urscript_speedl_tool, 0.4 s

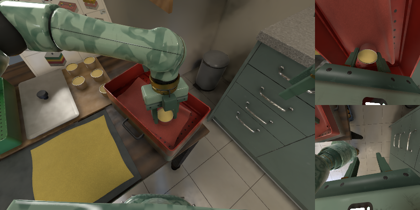R 318 256 217, -12 98 12, 73 1 68, 51. L 23 383 207, 5 98 -18, 96 1 30, 50. Base. Head 2 57. Camera 1247, 0 84 55, 100 0 0

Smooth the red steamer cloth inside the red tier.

speedl(in_tool([0.000, 0.000, 0.000, 0.00, 0.00, 0.00]), a=5) # right
rq_move(138) # right
speedl(in_tool([0.000, 0.000, -0.002, 0.00, 0.00, 0.00]), a=5) # left
rq_move(103) # left
set_base([0.000, 0.000, 0.000])
set_head([0.00, 0.00])
